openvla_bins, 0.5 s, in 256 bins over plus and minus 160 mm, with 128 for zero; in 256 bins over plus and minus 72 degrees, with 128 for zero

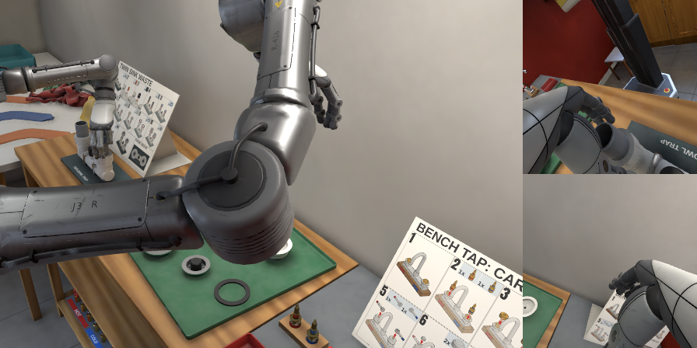R 62 -90 844, -5 86 51, 88 -20 42, 104, tips 9 -10 133, 25 112 135, 7 113 135, -11 113 131. L -499 -82 1479, -5 85 52, -12 -52 85, 64, tips 12 -11 134, 26 -92 136, 7 -91 135, -11 -43 71. Base. Camera 843, 5 -86 -51

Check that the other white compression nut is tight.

128 128 128 128 128 128 255 128 128 128 128 128 128 128 128 128 128 128 128 124 85 115 129 108 116 163 128 130 128 128 128 128 128 126 128 128 128 128 128 128 128
